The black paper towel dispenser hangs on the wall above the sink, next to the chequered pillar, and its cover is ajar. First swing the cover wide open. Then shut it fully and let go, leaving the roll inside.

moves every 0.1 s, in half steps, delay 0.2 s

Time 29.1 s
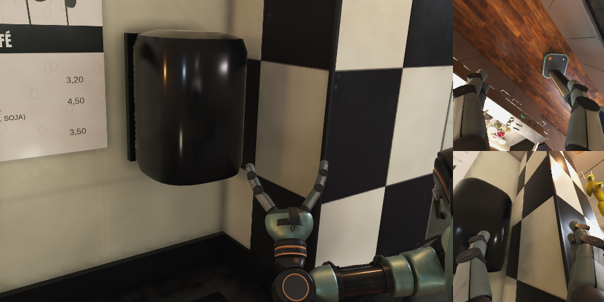C517 R533574460498425566600494495126t500425645i512574647m488575647e612604428 L488541210500600500517500599126t500575645i512426647m488426647e556516189

hold
hold
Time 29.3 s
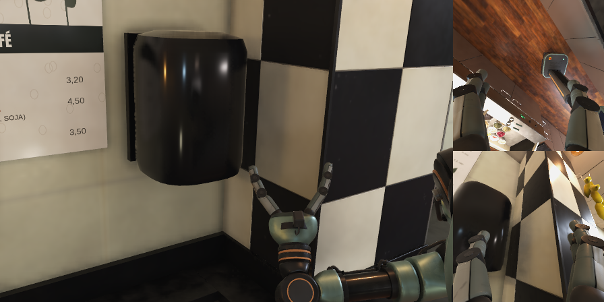C517 R533573460498424565600494496126t500425645i512574647m488575647e612604428 L487541211500600500517500599126t500575645i512426647m488426647e556516189

hold
hold
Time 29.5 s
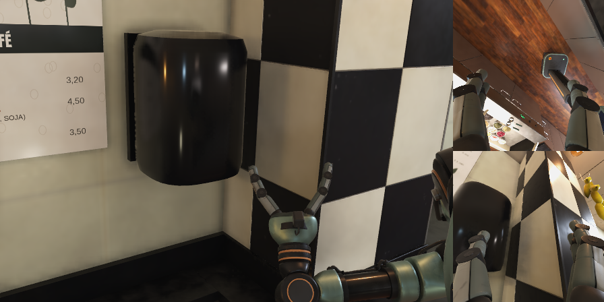C517 R533574460498424565600494496126t500425645i512574647m488575647e612604428 L487541211500600500517500599126t500575645i512426647m488426647e556516189

hold
hold
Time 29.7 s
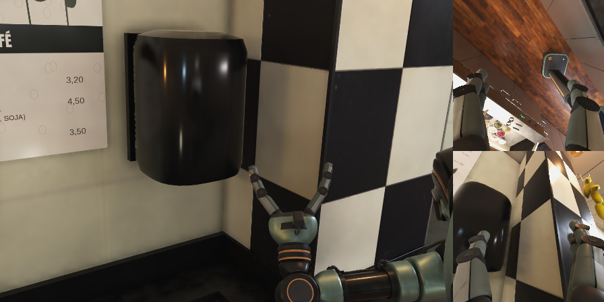C517 R533573460498424565600494496126t500425645i512574647m488575647e612604428 L487541211500600500517500599126t500575645i512426647m488426647e556516189

hold
hold
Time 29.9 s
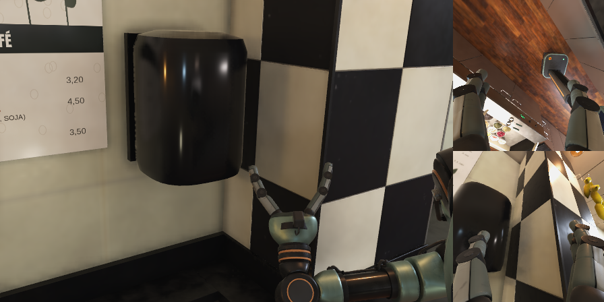C517 R533573460498424565600494496126t500425645i512574647m488575647e612604428 L487541211500600500517500599126t500575645i512426647m488426647e556516189

hold
hold
